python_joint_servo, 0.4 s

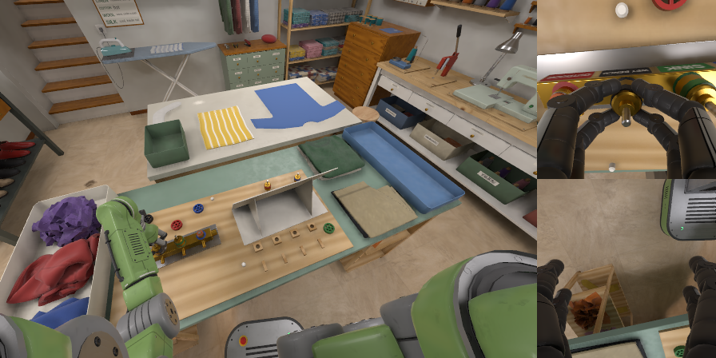R joints 85 -48 84 75 124 143 -51, 107 -495 159, 0 0 -100, 0 100 0, 126, tips 18 -74 147, 18 74 147, -18 74 147, -18 -74 147. L joints 28 -12 52 66 130 133 -156, 436 387 88, -1 0 -100, 20 -98 0, 10, tips 19 12 146, 18 -14 146, -18 -14 146, -18 15 146. Torso joints 801. Base. Camera 110 -7 824, 64 -7 -76, -10 -99 0
right.servo_j([1.487, -0.843, 1.458, 1.309, 2.164, 2.491, -0.893])
right.gripper.move(0.126)
right.move_thumb(0.018, -0.074, 0.147)
right.move_index(0.018, 0.074, 0.147)
right.move_middle(-0.018, 0.074, 0.147)
right.move_ring(-0.018, -0.074, 0.147)
left.servo_j([0.488, -0.215, 0.899, 1.153, 2.277, 2.328, -2.715])
left.gripper.move(0.010)
left.move_thumb(0.019, 0.012, 0.146)
left.move_index(0.018, -0.014, 0.146)
left.move_middle(-0.018, -0.014, 0.146)
left.move_ring(-0.018, 0.015, 0.146)
torso.move(0.801)
base.move(0.000, 0.000, 0.000)

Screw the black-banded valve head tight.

right.servo_j([1.486, -0.842, 1.457, 1.309, 2.164, 2.490, -0.892])
left.servo_j([0.488, -0.213, 0.901, 1.151, 2.275, 2.332, -2.714])
left.gripper.move(0.015)
left.move_thumb(0.019, 0.014, 0.146)
left.move_index(0.018, -0.016, 0.146)
left.move_middle(-0.018, -0.017, 0.146)
left.move_ring(-0.018, 0.017, 0.146)
